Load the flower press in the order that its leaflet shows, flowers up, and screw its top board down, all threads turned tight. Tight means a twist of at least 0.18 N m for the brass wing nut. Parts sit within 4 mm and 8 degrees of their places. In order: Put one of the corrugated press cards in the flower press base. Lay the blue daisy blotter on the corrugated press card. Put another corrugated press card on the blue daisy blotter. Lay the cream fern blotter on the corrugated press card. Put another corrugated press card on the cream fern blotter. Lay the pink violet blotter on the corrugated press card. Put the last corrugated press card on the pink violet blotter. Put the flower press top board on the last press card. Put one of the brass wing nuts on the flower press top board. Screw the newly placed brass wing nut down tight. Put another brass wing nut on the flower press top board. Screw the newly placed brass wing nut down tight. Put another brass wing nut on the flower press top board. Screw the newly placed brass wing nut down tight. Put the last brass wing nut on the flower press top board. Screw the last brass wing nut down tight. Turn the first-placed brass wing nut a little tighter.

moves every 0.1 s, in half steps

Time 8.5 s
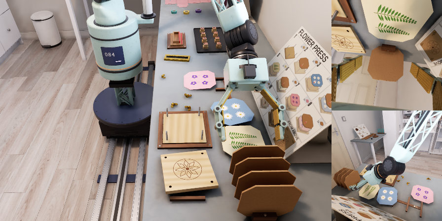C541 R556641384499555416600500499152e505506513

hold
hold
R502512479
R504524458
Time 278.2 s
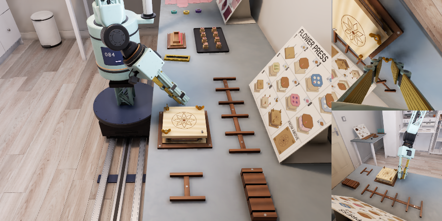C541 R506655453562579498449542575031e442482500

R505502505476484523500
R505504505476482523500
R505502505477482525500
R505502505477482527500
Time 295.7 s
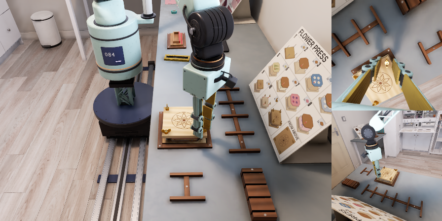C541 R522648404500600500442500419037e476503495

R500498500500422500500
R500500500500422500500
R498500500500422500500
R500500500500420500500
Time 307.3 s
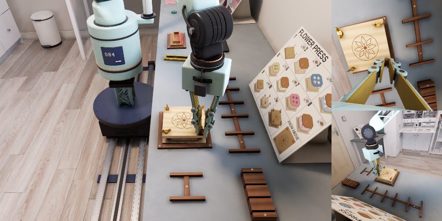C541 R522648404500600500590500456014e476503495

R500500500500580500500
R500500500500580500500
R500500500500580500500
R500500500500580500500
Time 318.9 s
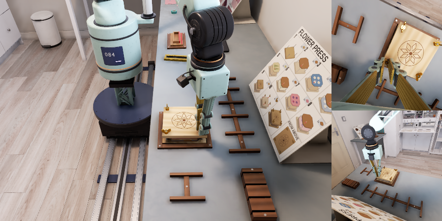C541 R522648404500600500483500599013e476503495

R500498500500580500500
R500498500500580498500
R500498500500580498500
R500498500500580500500
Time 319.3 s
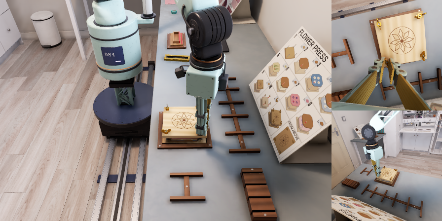C541 R522648404500600500543500590013e476503495

R500500500500580500500
R500498500500578500500
R500498500500550500500
R500500500500518500500
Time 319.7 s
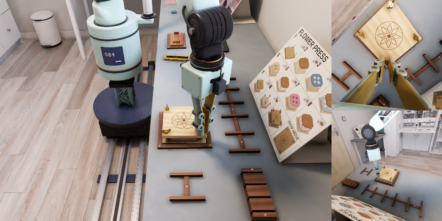C541 R522648404500600500578500563013e476503495

hold
hold
R500500500500498500525
R500500500500492500500
R500500500500464500500
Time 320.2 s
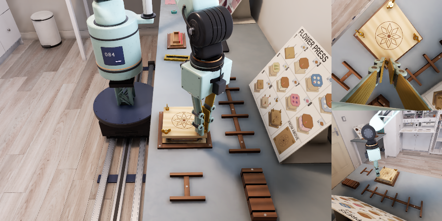C541 R522648404500600500577500564013e476503495

R500500500500434500500
R500500500500420500500
R500500500500418500500
R500500500500418500500
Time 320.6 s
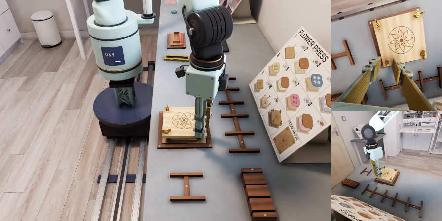C541 R522648404500600500539500592038e476503495

R500500500500420500500
R500500500500420500500
R500500500500420500500
R500500500500420500500
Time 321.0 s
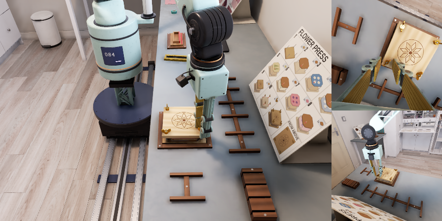C541 R522648404500600500471500596038e476503495

R500500500500420500500
R500500500500420500500
R500500500500420500500
R500500500500420500500
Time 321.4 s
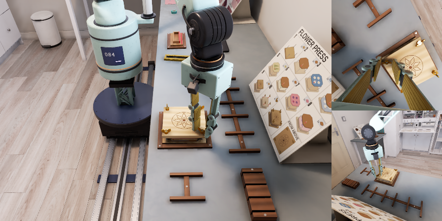C541 R522648404500600500421500561038e476503495

R500500500500420500500
R500500500500420500500
R500500500500420500500
R500500500500420500500
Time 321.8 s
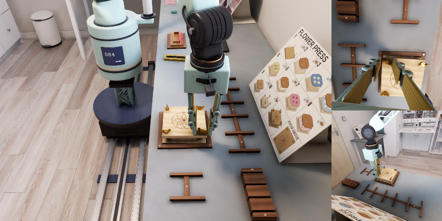C541 R522648404500600500401500512038e476503495

R500500500500420500500
R500500500500420500500
R500500500500420500500
R500500500500420500500
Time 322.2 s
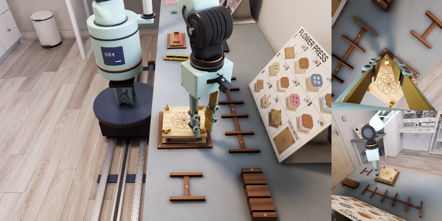C541 R522648404500600500412500452038e476503495

R500500500500420500500
R500500500500420500500
R500500500500420500500
R500500500500420500500
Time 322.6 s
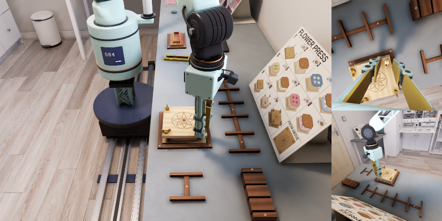C541 R522648404500600500456500410038e476504495

R500500500500420500500
R500500500500420500500
R500500500500420500500
R500500500500420500500
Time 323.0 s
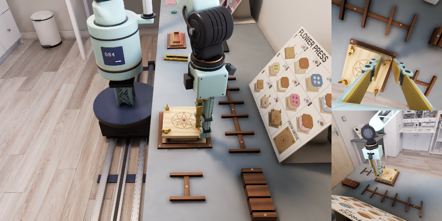C541 R522648404500600500524500403038e476504495

R500500500500420500500
R500500500500420500500
R500498500500420498500
R500498500500420498500
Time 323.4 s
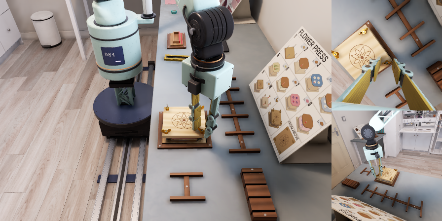C541 R522648404500600500575500434038e476503495

R500500500500420500500
R500502500500420500500
R500500500500420500500
R500498500500420500500
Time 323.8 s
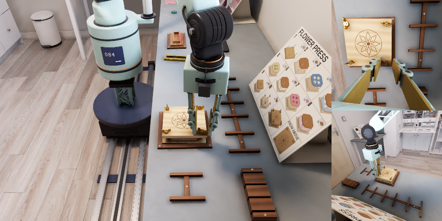C541 R522648404500600500599500490038e476503495

R500500500500432500500
R500502500500464500500
R500500500
hold
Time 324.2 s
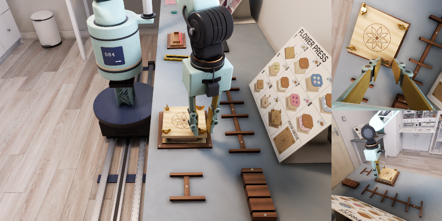C541 R522648404500600500598500522038e476504495

hold
R500500500500500500476
R500500500500502500500
R500500500500504500500
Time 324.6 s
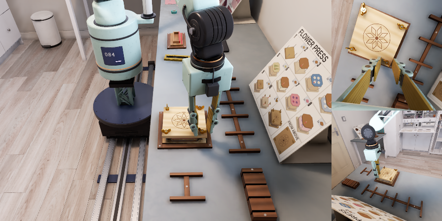C541 R522648404500600500598500520034e476503495

R500500500500510500500
R500500500500538500500
R500500500498566500500
R500500500498578500500
